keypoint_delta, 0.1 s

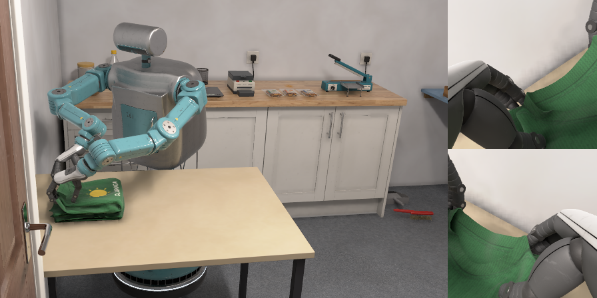R -514 778 1674, 13 90 -41, -95 -1 -32, 38, tips 15 19 124, 21 72 126, 4 72 126. L -489 777 1545, -15 98 14, 97 12 22, 38, tips 15 -20 125, 21 -74 126, 4 -73 126. Base. Camera 856, 2 35 94, 100 -5 0

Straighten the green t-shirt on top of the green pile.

R500500500505501503489499497t500497500i500505499m500505500 L499500499505502502490498499t500504500i500496499m500496500 B500500500
